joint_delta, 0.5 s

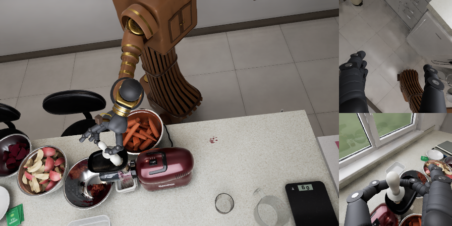R joints 57 58 88 -11 -110 126, 470 -778 427, 7 -86 -50, -100 -9 0, 15, tips 0 -20 129, 23 79 145, 0 13 130, -23 78 145. L joints 31 103 132 -74 83 -51, 418 372 324, 43 -6 -90, -4 -100 5, 126, tips 0 76 145, 23 -74 147, 0 -74 147, -23 -74 147. Torso joints 737. Camera 915 -784 1200, -40 29 -87, 74 66 -12

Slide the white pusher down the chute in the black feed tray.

R468517511529500529485t500504498i500500500m500493497r500500500 L501498500499502500500
